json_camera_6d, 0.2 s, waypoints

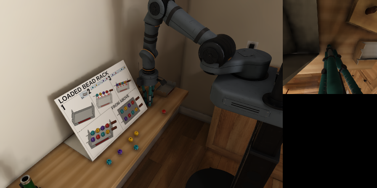R 43 46 1170, 2 82 57, -18 -56 81, 20. Base. Camera 724, -2 -82 -57
{"arm": {"position": [0.043, 0.046, 1.170], "rotation": [-0.983, 0.125, -0.136, -0.183, -0.561, 0.807], "gripper": 0.020}, "base": [0.000, 0.000, 0.000]}

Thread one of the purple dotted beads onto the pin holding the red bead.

{"arm": {"position": [0.043, 0.046, 1.169], "rotation": [-0.983, 0.125, -0.136, -0.183, -0.561, 0.807], "gripper": 0.015}, "base": [0.000, 0.000, 0.000]}
